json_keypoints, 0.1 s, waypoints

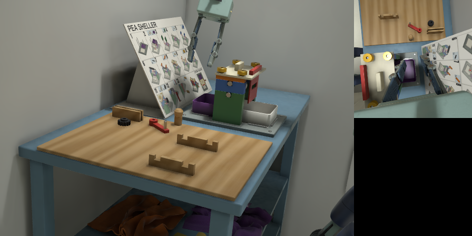R 545 -1 1045, 8 35 -93, 98 15 14, 48. Base. Camera 116 1196 1262, 36 -88 -31, -91 -40 6
{"arm": {"points": [536.0, -43.8, 1156.8, 512.1, -6.4, 1040.3, 578.5, 3.8, 1049.7]}, "base": [0.0, 0.0, 0.000]}

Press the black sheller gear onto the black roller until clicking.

{"arm": {"points": [577.7, 76.6, 1135.2, 559.8, 74.8, 1011.8, 624.9, 91.2, 1020.7]}, "base": [0.0, -0.1, 0.000]}
